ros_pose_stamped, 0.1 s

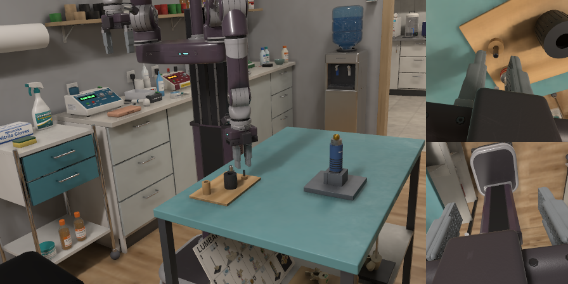R 344 -66 444, 0 0 -100, 0 -100 0, 94. L 317 398 65, 0 0 -100, 80 -60 0, 27. Base. Camera 1405 1013 537, -79 -53 -30, -53 84 -7
right_pose: {position: {x: 0.3438, y: -0.0661, z: 0.4443}, orientation: {x: 1.000, y: 0.000, z: -0.001, w: 0.001}}
right_gripper: {position: 0.0940}
left_pose: {position: {x: 0.3172, y: 0.3976, z: 0.0647}, orientation: {x: 0.895, y: 0.446, z: -0.002, w: 0.000}}
left_gripper: {position: 0.0268}
base: {forward: 0.0000, left: 0.0000, turn_left: 0.000}

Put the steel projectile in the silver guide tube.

right_pose: {position: {x: 0.3443, y: -0.0658, z: 0.4441}, orientation: {x: 1.000, y: 0.000, z: 0.000, w: 0.000}}
left_pose: {position: {x: 0.3171, y: 0.3989, z: 0.0487}, orientation: {x: 0.895, y: 0.446, z: -0.003, w: 0.000}}
base: {forward: 0.0000, left: 0.0001, turn_left: 0.000}
